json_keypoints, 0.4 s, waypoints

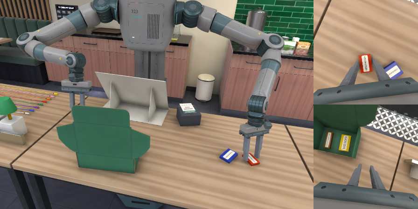R 470 -278 151, 25 1 -97, 6 -100 1, 32. L 506 571 24, 19 9 -98, 41 -91 0, 54. Base. Camera 1335 182 724, -87 -7 -48, -11 99 4
{"right": {"points": [440.0, -278.9, 267.2, 468.7, -251.9, 150.9, 472.0, -303.8, 151.3]}, "left": {"points": [483.6, 560.3, 141.4, 521.6, 536.9, 24.0, 491.1, 604.4, 24.0]}, "base": [0.0, 0.0, 0.000]}

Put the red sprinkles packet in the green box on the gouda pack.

{"right": {"points": [440.2, -280.1, 267.0, 468.4, -252.7, 150.7, 471.5, -304.6, 150.8]}, "left": {"points": [483.0, 560.2, 133.3, 520.2, 539.5, 16.0, 492.5, 601.8, 16.0]}, "base": [-0.1, 0.1, 0.001]}
